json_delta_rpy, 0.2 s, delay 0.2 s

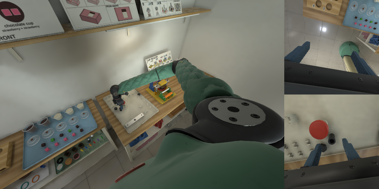R 686 -221 72, 0 0 -100, -100 -5 0, 56. L 625 636 593, 0 0 -100, 0 -100 0, 110. Base. Head -38 47. Camera 125 -45 829, 54 -42 -73, -61 -79 1

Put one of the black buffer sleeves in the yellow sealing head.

{"right": {"position": {"x": 0.2, "y": -0.6, "z": -11.8}, "grip": 0.31}, "left": {"position": {"x": 0.4, "y": -0.1, "z": -0.1}}}
